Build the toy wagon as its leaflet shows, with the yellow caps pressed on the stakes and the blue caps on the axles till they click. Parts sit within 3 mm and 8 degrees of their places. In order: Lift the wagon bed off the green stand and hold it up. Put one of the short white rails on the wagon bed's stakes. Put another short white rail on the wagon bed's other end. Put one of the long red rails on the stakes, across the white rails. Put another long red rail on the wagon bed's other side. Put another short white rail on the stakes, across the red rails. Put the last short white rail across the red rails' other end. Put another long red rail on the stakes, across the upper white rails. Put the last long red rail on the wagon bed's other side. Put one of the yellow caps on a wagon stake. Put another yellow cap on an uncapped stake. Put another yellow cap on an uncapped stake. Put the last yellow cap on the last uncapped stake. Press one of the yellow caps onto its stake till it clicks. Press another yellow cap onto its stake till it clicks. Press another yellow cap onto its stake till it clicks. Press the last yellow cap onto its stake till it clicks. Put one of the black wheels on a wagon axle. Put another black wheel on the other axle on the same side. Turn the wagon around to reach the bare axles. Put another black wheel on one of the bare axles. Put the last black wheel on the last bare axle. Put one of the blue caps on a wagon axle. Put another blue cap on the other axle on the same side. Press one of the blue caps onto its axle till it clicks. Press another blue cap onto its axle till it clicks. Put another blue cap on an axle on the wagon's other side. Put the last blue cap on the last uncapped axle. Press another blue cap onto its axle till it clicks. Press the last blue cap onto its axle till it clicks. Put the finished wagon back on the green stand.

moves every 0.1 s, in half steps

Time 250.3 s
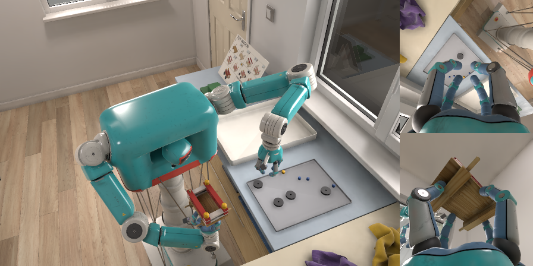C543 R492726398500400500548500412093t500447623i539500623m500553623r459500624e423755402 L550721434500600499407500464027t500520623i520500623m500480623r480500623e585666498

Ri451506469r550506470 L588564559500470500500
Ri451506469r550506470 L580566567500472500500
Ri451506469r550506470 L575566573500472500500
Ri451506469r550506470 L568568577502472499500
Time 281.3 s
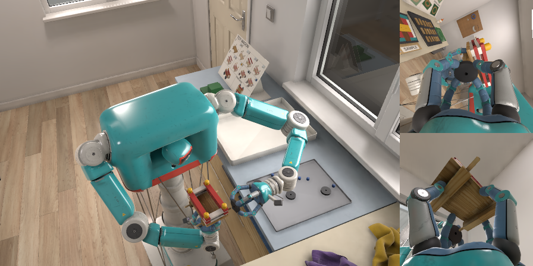C543 R492726398500400500548499412093t500447623i539500623m500553623r459500624e423756402 L516724399412500452519408466038t500525623i526500622m500473622r474500622e586722494

L484496494
L484498494
L484498494
L488496496
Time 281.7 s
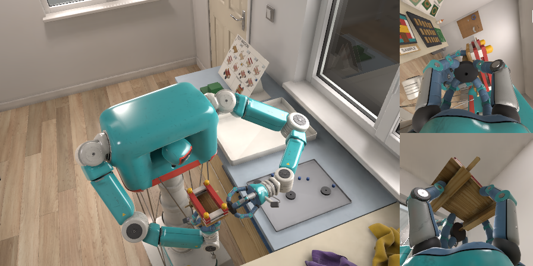C543 R492726398500400500548500412093t500447623i539500623m500553623r459500624e423756402 L513724398412500452519408466038t500525623i526500622m500474622r474500622e585722491

hold
hold
hold
L489498495
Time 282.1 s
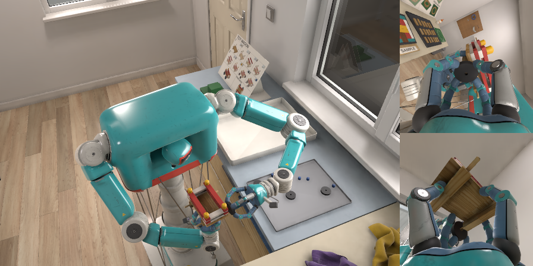C543 R492726398500400500548499412093t500447623i539500623m500553623r459500624e423756402 L512724397412500452519408466038t500525623i526500622m500474622r474500622e585722491

L479498490
L483498492
hold
hold
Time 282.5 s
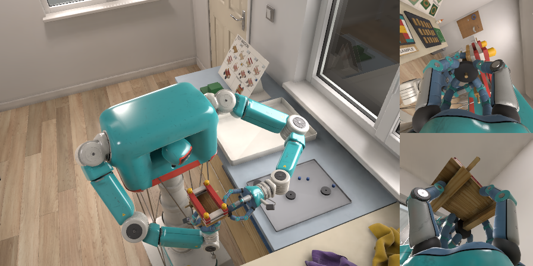C543 R492726398500400500548500412093t500447623i539500623m500553623r459500624e423756402 L509724396412500452519408465038t500525623i526500622m500474622r474500622e584723488

hold
L497496499t500490497i488500496m500514495r513500496
Lt500497499i496500499m500505499r504500499
Lt500501500i501500500m500499500r499500500
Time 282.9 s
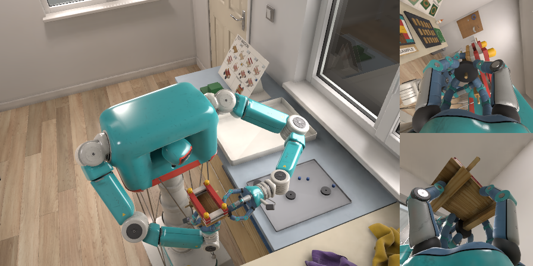C543 R492726398500400500548500412093t500447623i539500623m500553623r459500624e423756402 L509724396412500452519408465039t500525623i526500622m500473623r474500622e584722488

L499498503t500502500i502500500m500498500r498500500
L502498503t500503500i503500500m500497500r497500500
L506498506t500504500i504500500m500496500r496500500
L526496517t500507500i506500500m500494500r494500500
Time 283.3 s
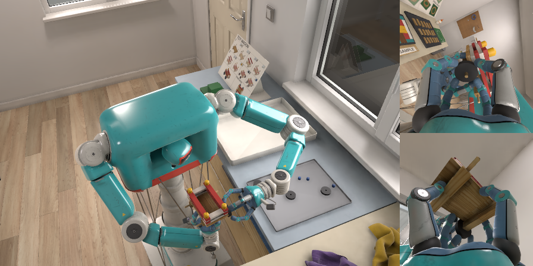C543 R492726398500400500548499412093t500447623i539500623m500553623r459500624e423756402 L510724396412500452519408465045t500529623i529500622m500470623r471500623e584723489

L546500529501500497500m500496500
L567514542508498490500i503500501m500497500
L577532550518494481500i502500501
L569554550528490467500
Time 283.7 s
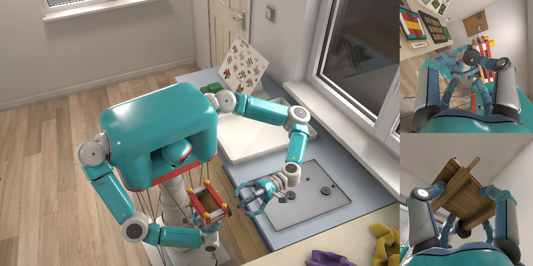C543 R492726398500400500548499412093t500447623i539500623m500553623r459500624e423756402 L523728404414510450513409460055t500534623i534500623m500466623r466500623e588717500

L559570545537488458500
L561574548541486453500e513400530
L568578556543486452500
L574574564541486453500
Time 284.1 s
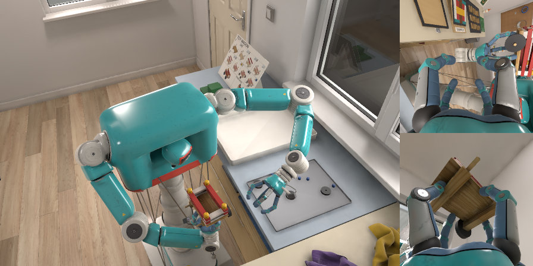C543 R492726398500400500548499412093t500447623i539500623m500553623r459500624e423755402 L537745414429551452490424435056t500535623i535500623m500466623r466500623e591697508

L575572570539488455500
L578568573538488456500
L580564577538488456500
L581556578537488458500
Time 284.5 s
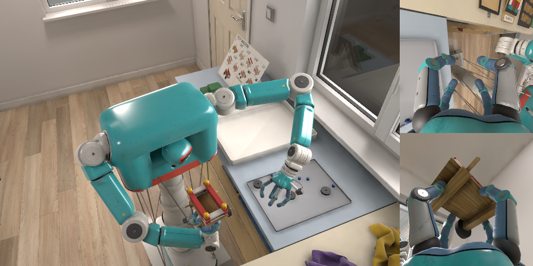C543 R492726398500400500548499412093t500447623i539500623m500553623r459500624e423756402 L555762430455583466476452416056t500535623i535500623m500465623r466500623e590687514

L581552583536488460500
L583546584534490461500
L581544585534490461500
L576552582533488463500
